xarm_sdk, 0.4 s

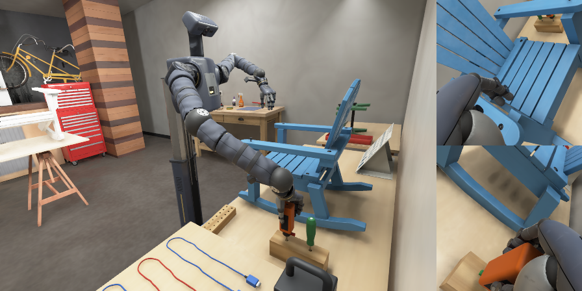R 532 -375 175, 0 0 -100, 20 98 0, 35, tips 17 21 124, 20 72 125, 4 71 125, -13 70 122, -28 68 109. L 351 275 474, 0 0 -100, -67 74 0, 73, tips 15 -3 125, 23 -90 126, 6 -91 125, -10 -40 66, -22 -40 59. Base. Camera 593 -1062 664, -38 87 -30, 92 38 -7
right.set_servo_cartesian([532.2, -375.3, 175.2, 179.8, -0.1, 168.7])
right.set_gripper_position(314)
right.move_thumb(17.1, 21.1, 124.3)
right.move_index(20.4, 71.9, 125.5)
right.move_middle(3.5, 71.2, 124.9)
right.move_ring(-12.6, 70.1, 121.7)
right.move_little(-27.9, 68.4, 109.3)
left.set_servo_cartesian([351.3, 274.7, 473.8, 180.0, 0.0, -138.1])
left.set_gripper_position(646)
left.move_thumb(14.8, -2.9, 124.8)
left.move_index(23.3, -90.5, 125.6)
left.move_middle(6.0, -91.2, 125.4)
left.move_ring(-10.0, -40.5, 66.3)
left.move_little(-21.7, -39.6, 59.3)
base.move(0.0, 0.0, 0.0)

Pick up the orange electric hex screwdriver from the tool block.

right.set_servo_cartesian([532.2, -375.1, 178.8, 179.9, -0.1, 168.7])
right.set_gripper_position(186)
right.move_thumb(15.5, 48.1, 116.0)
right.move_index(20.6, 54.0, 121.0)
right.move_middle(4.1, 61.9, 122.7)
right.move_ring(-11.8, 66.5, 120.5)
right.move_little(-27.9, 66.0, 109.3)
left.set_servo_cartesian([351.2, 274.8, 473.8, 180.0, 0.0, -138.1])
left.set_gripper_position(644)
left.move_thumb(14.9, -2.1, 124.8)
left.move_index(23.3, -90.3, 125.6)
left.move_middle(5.9, -91.0, 125.4)
left.move_ring(-10.0, -40.7, 66.0)
left.move_little(-21.4, -39.5, 59.0)
